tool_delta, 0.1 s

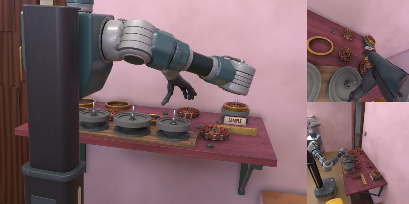R 107 336 1356, 0 100 0, 64 0 77, 96, tips 15 -36 106, 21 129 107, 4 130 108, -12 131 105, -30 124 84. Base. Camera 478, 1 24 97, 100 -4 0

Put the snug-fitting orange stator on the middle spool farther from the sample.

R525546519500501494500t500500500i500500500m500500500r500500500l500501499 B500500500
